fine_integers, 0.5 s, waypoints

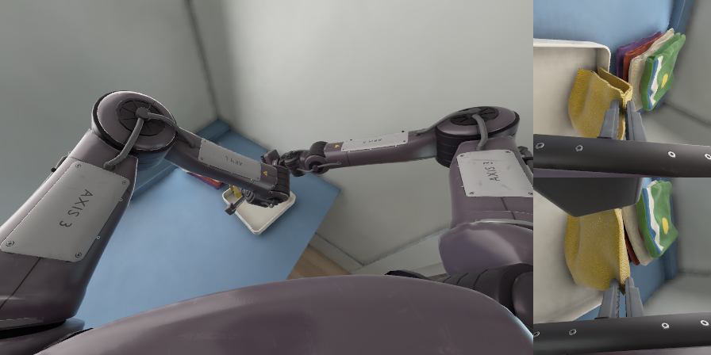R 588 -55 130, 54 54 -65, 57 34 75, 7. L 527 33 131, 69 33 -65, 50 43 75, 8. Base. Camera 130 -13 688, 58 -9 -81, -16 -99 0
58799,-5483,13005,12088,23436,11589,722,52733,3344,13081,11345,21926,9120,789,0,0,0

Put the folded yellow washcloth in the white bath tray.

52191,-9995,9304,12570,24167,10607,486,46125,-1193,9297,11770,22579,8137,597,-2,-6,-2
